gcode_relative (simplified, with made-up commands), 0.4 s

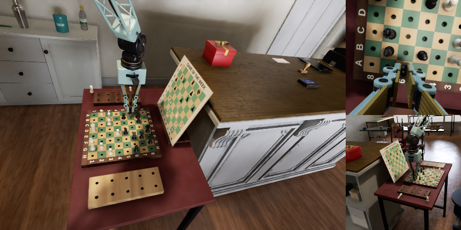R 709 -479 65, 0 0 -100, -1 100 0, 11. Base. Camera 3 -395 662, 69 -32 -65, -27 -94 19

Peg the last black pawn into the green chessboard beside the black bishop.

G91 G1 X0.0 Y0.1 Z-10.8 A0.0 B0.0 C0.0 S7.1
